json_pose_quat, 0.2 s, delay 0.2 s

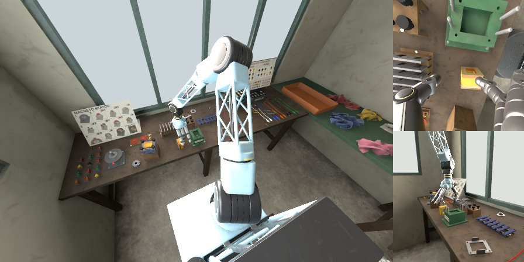R 681 6 113, 0 0 -100, -100 -5 0, 78, tips 0 -52 176, 30 121 160, 0 49 178, -30 121 160. Camera 11 171 925, 59 -27 -76, -42 -91 0
{"arm": {"position": [0.681, 0.006, 0.113], "rotation": [0.001, 0.726, -0.688, 0.001], "gripper": 0.078, "thumb": [0.000, -0.052, 0.176], "index": [0.030, 0.121, 0.160], "middle": [0.000, 0.049, 0.178], "ring": [-0.030, 0.121, 0.160]}}

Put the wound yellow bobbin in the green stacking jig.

{"arm": {"position": [0.653, 0.021, 0.113], "rotation": [0.001, 0.723, -0.691, 0.001], "gripper": 0.077, "thumb": [0.000, -0.051, 0.176], "index": [0.030, 0.125, 0.156], "ring": [-0.030, 0.125, 0.156]}}
